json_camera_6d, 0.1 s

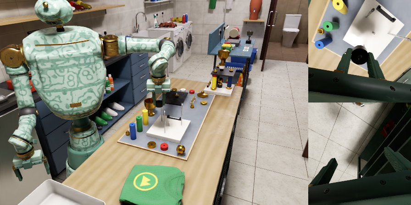R -570 344 1050, 3 88 47, 95 -18 27, 110. L 25 0 1105, 3 84 55, 100 1 -7, 35. Base. Camera 1581, -3 -89 -46
{"right": {"position": [-0.570, 0.344, 1.050], "rotation": [-0.324, -0.431, 0.842, 0.946, -0.178, 0.273], "gripper": 0.110}, "left": {"position": [0.025, 0.000, 1.105], "rotation": [0.063, -0.546, 0.835, 0.997, 0.005, -0.072], "gripper": 0.035}, "base": [0.000, 0.000, 0.000]}

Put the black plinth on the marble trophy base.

{"right": {"position": [-0.570, 0.344, 1.050], "rotation": [-0.324, -0.431, 0.842, 0.946, -0.177, 0.273], "gripper": 0.110}, "left": {"position": [0.066, -0.008, 1.135], "rotation": [0.305, -0.537, 0.787, 0.950, 0.115, -0.290], "gripper": 0.024}, "base": [0.000, 0.000, 0.000]}
